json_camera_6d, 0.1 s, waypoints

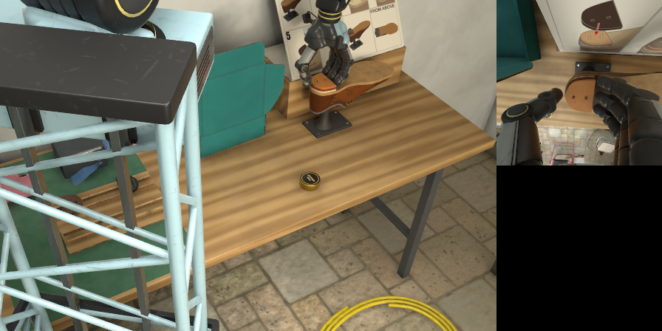R 201 -249 1641, -5 76 65, 87 -29 39, 59, tips 0 -43 176, 30 40 178, 0 40 178, -30 40 178. Base. Camera 1095, 2 -74 -67
{"arm": {"position": [0.201, -0.249, 1.641], "rotation": [-0.483, -0.590, 0.647, 0.875, -0.286, 0.391], "gripper": 0.059, "thumb": [0.000, -0.043, 0.176], "index": [0.030, 0.040, 0.178], "middle": [0.000, 0.040, 0.178], "ring": [-0.030, 0.040, 0.178]}, "base": [0.000, 0.000, 0.000]}

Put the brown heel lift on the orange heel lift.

{"arm": {"position": [0.195, -0.264, 1.617], "rotation": [-0.491, -0.591, 0.640, 0.871, -0.301, 0.389], "gripper": 0.073, "thumb": [0.000, -0.051, 0.176], "index": [0.030, 0.049, 0.178], "middle": [0.000, 0.049, 0.178], "ring": [-0.030, 0.049, 0.178]}, "base": [0.000, 0.000, 0.000]}
